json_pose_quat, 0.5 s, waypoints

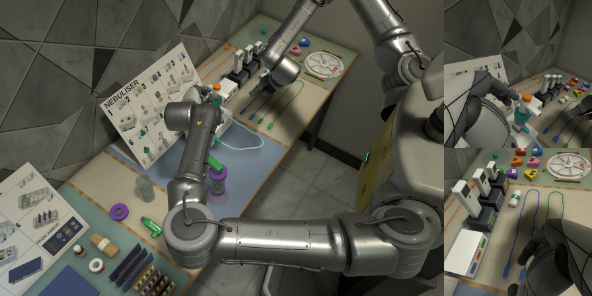R 528 -368 983, 62 19 -76, -26 -86 -43, 17, tips 16 27 122, 17 74 123, 7 46 80, -11 43 71. L 606 -137 1111, -44 -52 -74, -72 69 -6, 104, tips 9 10 133, 26 -112 135, 7 -113 135, -11 -44 72. Base. Camera 331 572 1915, 19 -56 -81, -94 -35 2
{"right": {"position": [0.528, -0.368, 0.983], "rotation": [0.169, -0.918, 0.199, -0.300], "gripper": 0.017, "thumb": [0.016, 0.027, 0.122], "index": [0.017, 0.074, 0.123], "middle": [0.007, 0.046, 0.080], "ring": [-0.011, 0.043, 0.071]}, "left": {"position": [0.606, -0.137, 1.111], "rotation": [0.322, 0.357, -0.861, 0.166], "gripper": 0.104, "thumb": [0.009, 0.010, 0.133], "index": [0.026, -0.112, 0.135], "middle": [0.007, -0.113, 0.135], "ring": [-0.011, -0.044, 0.072]}, "base": [0.000, 0.000, 0.000]}

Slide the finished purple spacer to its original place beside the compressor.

{"right": {"position": [0.528, -0.369, 0.983], "gripper": 0.018, "middle": [0.007, 0.047, 0.080]}, "left": {"position": [0.559, -0.025, 1.099], "rotation": [0.329, 0.516, -0.752, 0.247], "index": [0.026, -0.113, 0.135]}}
